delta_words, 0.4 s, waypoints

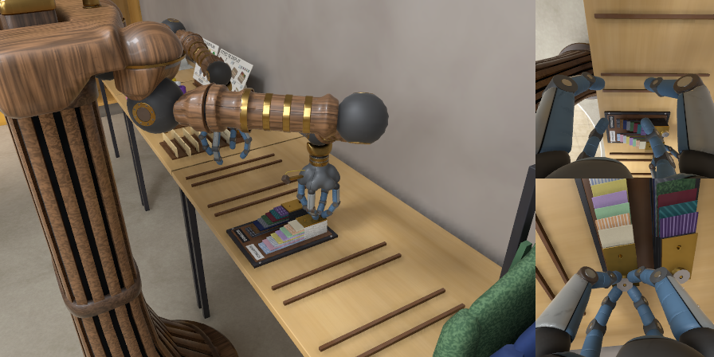R 129 845 1266, 0 100 0, 45 0 89, 21, tips 0 -21 178, 21 -1 178, 0 20 178, -20 1 178. L -176 723 1479, 0 100 0, 29 0 96, 100, tips 0 60 179, 60 0 179, 0 -60 179, -60 0 179. Base. Camera 928, -2 49 87, 100 4 0

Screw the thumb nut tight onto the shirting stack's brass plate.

R up 1 near 1 cw 43 close 15t500518489i474502484m497473483r526497484 L right 0 open 1t500500500i500500500m500500500r500499500 B500500500
